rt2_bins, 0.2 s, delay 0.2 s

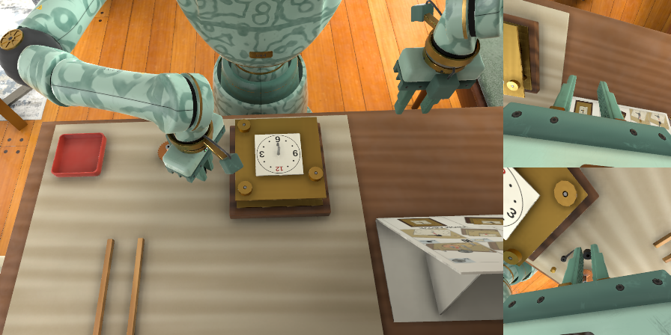R 527 -117 105, 0 0 -100, 88 -48 0, 14. L 446 262 176, 0 0 -100, 0 100 0, 36. Base. Camera 818 -18 706, -44 -2 -90, 2 100 -3

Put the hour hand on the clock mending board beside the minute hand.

0 128 127 105 128 128 128 255 128 128 128 128 128 128 172 128 128 128
